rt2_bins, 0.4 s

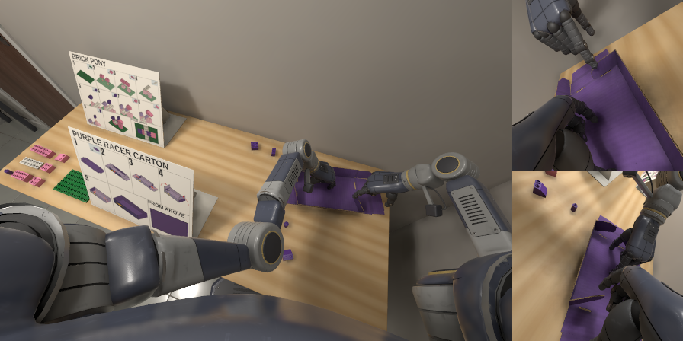R 390 -355 855, -4 -14 -99, 27 95 -14, 58, tips 15 -2 125, 15 97 125, 6 43 74, -10 40 66, -22 39 59. L 454 -200 796, 0 -1 -100, -9 100 -1, 49, tips 16 -3 124, 16 -89 126, 6 -44 67, -10 -42 60, -22 -40 54. Base. Camera 96 5 1478, 51 5 -86, 9 -100 0

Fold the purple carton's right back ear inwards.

0 176 87 133 128 129 93 103 128 128 128 128 128 128 128 128 128 128 128 128 128 128 128 128 128 128 128 128 128 121 128 129 128 128 127 128 128 128 131 128 129 130 128 129 130 128 128 128
